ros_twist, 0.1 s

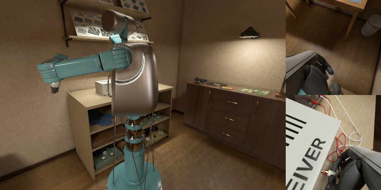R 199 -604 902, 55 2 -84, -74 -46 -49, 1, tips 16 34 107, 20 56 108, 7 45 63. L 534 -8 1026, 39 -62 -68, 1 -74 67, 13, tips 17 -27 106, 18 -67 108, 7 -44 74. Base. Camera -66 937 1276, 0 -96 -29, -100 -1 1

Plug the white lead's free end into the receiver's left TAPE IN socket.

right_twist: {linear: {x: 0.000, y: 0.000, z: 0.000}, angular: {x: 0.00, y: 0.00, z: 0.00}}
right_gripper: {position: 0.000}
right_thumb: {thumb_x: -0.001, thumb_y: 0.020, thumb_z: -0.010}
right_index: {index_x: 0.001, index_y: -0.015, index_z: -0.010}
right_middle: {middle_x: 0.000, middle_y: 0.000, middle_z: 0.000}
left_twist: {linear: {x: 0.000, y: 0.000, z: 0.000}, angular: {x: 0.00, y: 0.00, z: 0.00}}
left_gripper: {position: 0.013}
left_thumb: {thumb_x: 0.000, thumb_y: 0.000, thumb_z: 0.000}
left_index: {index_x: 0.000, index_y: 0.000, index_z: 0.000}
left_middle: {middle_x: 0.000, middle_y: 0.000, middle_z: 0.000}
cmd_vel: {linear: {x: 0.000, y: 0.000}, angular: {z: 0.00}}
